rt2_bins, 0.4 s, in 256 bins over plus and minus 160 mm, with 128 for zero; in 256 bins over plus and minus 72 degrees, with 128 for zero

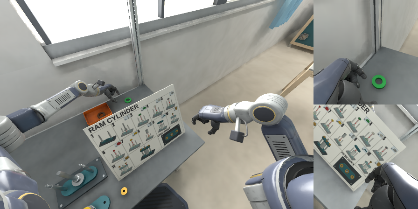R 348 -221 192, 0 0 -100, 71 71 0, 37, tips 15 11 124, 15 83 126, 6 43 74, -10 40 66, -21 39 60. L 665 204 85, -4 -49 -87, -100 9 -1, 35, tips 15 -12 125, 15 -81 125, 6 -44 74, -10 -40 66, -21 -40 59. Base. Head -5 50. Camera 111 -7 647, 64 -6 -77, -9 -100 0

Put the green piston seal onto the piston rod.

0 128 128 128 128 128 128 155 128 128 128 128 128 128 128 128 128 128 128 128 128 128 128 155 92 105 123 130 138 162 128 128 128 128 128 128 128 128 128 128 128 128 128 129 129 128 128 128 128 128
